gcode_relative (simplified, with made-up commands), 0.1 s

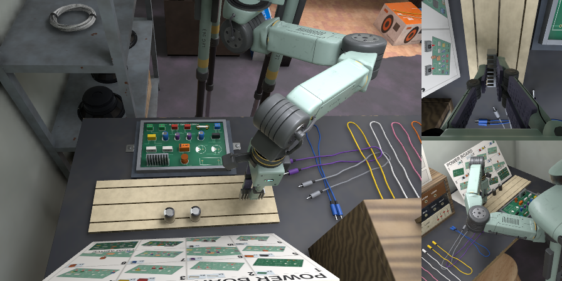R 722 93 85, 1 0 -100, -97 -25 -1, 13. Base. Camera 1051 11 694, -59 -5 -81, -18 98 6

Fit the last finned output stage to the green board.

G91 G1 X-15.1 Y-18.1 Z0.3 A0.2 B0.1 C-0.5 S0.1
